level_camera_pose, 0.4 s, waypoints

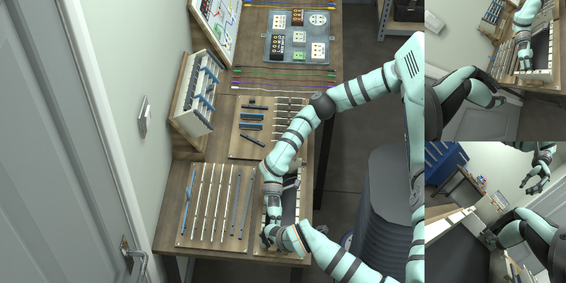R 99 1490 884, -8 87 -49, -7 -50 -86, 11, tips 12 28 104, 17 52 105, 3 52 105. L 87 1334 752, 0 100 0, 67 0 -74, 18, tips 13 -24 105, 18 -54 105, 4 -55 105. Base. Camera 1523, -5 76 64, 100 6 0
R525872471492587451493450414011t500500500i500500500m500500500 L522833438500600500567500426018t500500500i500500500m500500500 B500500500

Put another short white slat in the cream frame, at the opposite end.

R525871471492587451493450414015t500497500i500501501m500501500
